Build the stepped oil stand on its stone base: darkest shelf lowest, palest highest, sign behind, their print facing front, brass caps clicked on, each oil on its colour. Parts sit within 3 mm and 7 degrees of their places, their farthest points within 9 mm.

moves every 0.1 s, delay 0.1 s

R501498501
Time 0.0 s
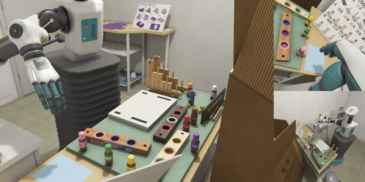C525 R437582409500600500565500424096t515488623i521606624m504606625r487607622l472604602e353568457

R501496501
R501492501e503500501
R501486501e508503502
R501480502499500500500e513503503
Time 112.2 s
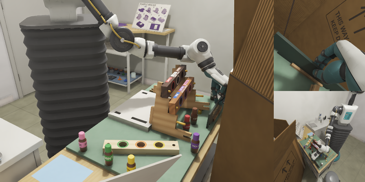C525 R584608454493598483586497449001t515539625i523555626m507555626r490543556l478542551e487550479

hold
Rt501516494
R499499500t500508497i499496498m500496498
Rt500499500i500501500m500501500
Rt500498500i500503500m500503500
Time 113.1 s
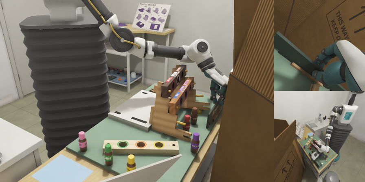C525 R584608455493598483586497449011t515534625i523561626m507560626r490542556l478541551e486550479

Rt500499500r500499506l501499506
Rl500499504
Rr500500504l500500503
R499491501l500500502
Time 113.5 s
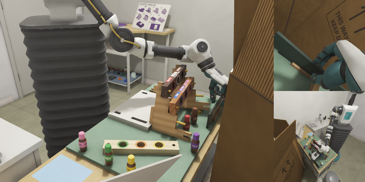C525 R584608455493598483586497449021t515529625i523565626m507564626r490540563l479540557e486550479

R499480501r500500502
R499467501499495501500t500492500i500507500m500508500
R499457501499489502500r500500501
R499453501498484502500l501499501
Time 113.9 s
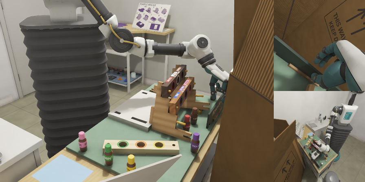C525 R584602455493598482587497451023t515528625i523566626m507566626r490540565l478540559e486551479

R498456501498481503500
R498459501497480503500
R499459501497480503500
R499459501497481502500
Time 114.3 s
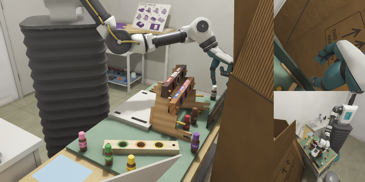C525 R584585455495597478596499473036t514521625i523572626m507572626r490540566l479539560e484551474

R499458501497482502500
R498461501498484502500
R498467501498488501500
R498479501499493501500
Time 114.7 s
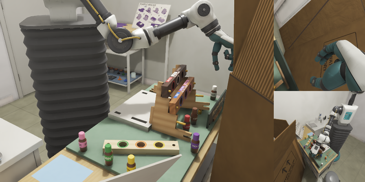C525 R584570455498596473600501497036t514521625i523572626m507572626r490540566l479539560e486549469

R499489501
R499496501500499500500
R499498501
hold
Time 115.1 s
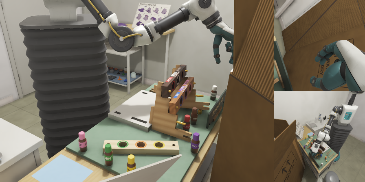C525 R584565455499596472600502503036t514521625i523572626m507572626r490540566l479539560e487548468

hold
B501503498
B503511492
B506522484
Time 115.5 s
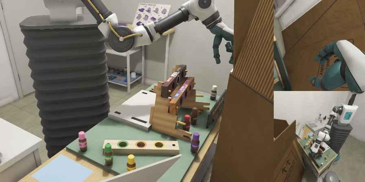C525 R584565454499596472600502504036t514521625i523572626m507572626r490540566l479539560e487548468

B509532476
B511541470
B514550464
B516557458
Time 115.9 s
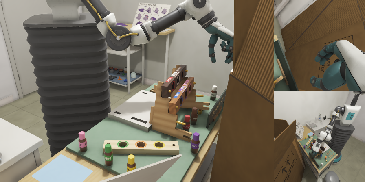C525 R580565458498596472600502497036t514521625i523572626m507572626r490540566l479539560e484548477

B518561454
B520565452
B521567450
B520567450
